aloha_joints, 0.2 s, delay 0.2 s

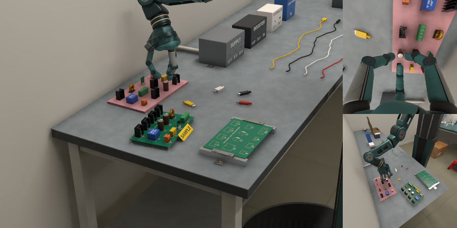R joints 4 33 46 24 -111 39, 493 12 67, 0 0 -100, 75 -66 0, 26, tips 0 -22 153, 19 11 153, -19 11 153. Torso joints 811. Base. Camera -13 1522 763, 27 -84 -47, -96 -29 -4
[0.074, 0.585, 0.799, 0.427, -1.942, 0.688, 0.18, 0.000, -0.022, 0.153, 0.019, 0.011, 0.153, -0.019, 0.011, 0.153, 0.811, 0.000, 0.000, 0.000]

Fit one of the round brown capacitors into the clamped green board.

[0.075, 0.588, 0.784, 0.427, -1.929, 0.686, 0.18, 0.000, -0.022, 0.153, 0.019, 0.011, 0.153, -0.019, 0.011, 0.153, 0.811, 0.000, 0.000, 0.000]
